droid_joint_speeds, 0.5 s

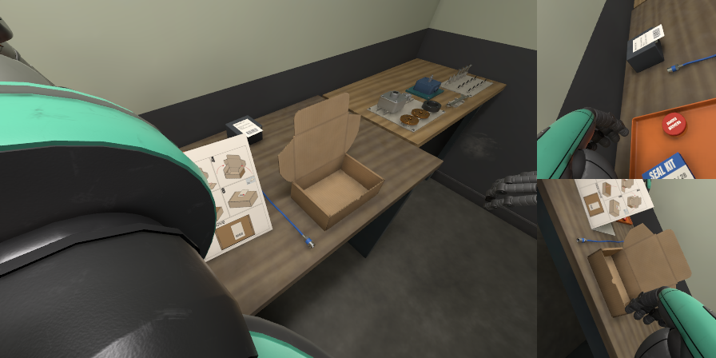R joints 56 14 -22 61 70 -93 -91, 588 -99 247, 29 16 -94, -29 95 8, 88, tips 15 -4 124, 21 98 126, 4 98 125, -12 99 122, -28 99 105. L joints 5 115 -83 73 42 36 76, 167 756 159, -1 1 -100, -95 -31 0, 81, tips 15 1 124, 21 -95 126, 4 -95 125, -13 -96 122, -27 -93 108. Torso joints 413. Base. Head 46 46. Camera 60 58 613, 48 50 -72, 72 -70 -1

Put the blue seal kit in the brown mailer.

[0.00, 0.00, 0.00, 0.00, 0.00, 0.00, 0.00, 0.08, 0.000, 0.000, 0.000, 0.000, 0.000, 0.000, 0.000, 0.000, 0.000, 0.000, 0.000, 0.000, 0.000, 0.000, 0.000, 0.06, -0.40, -0.05, -0.28, 0.06, -0.06, -0.16, 0.28, 0.000, -0.018, 0.000, 0.000, 0.007, 0.002, 0.000, 0.010, 0.000, 0.000, 0.012, 0.000, 0.000, 0.009, 0.005, 0.000, 0.000, 0.000, 0.000, 0.00, 0.00]
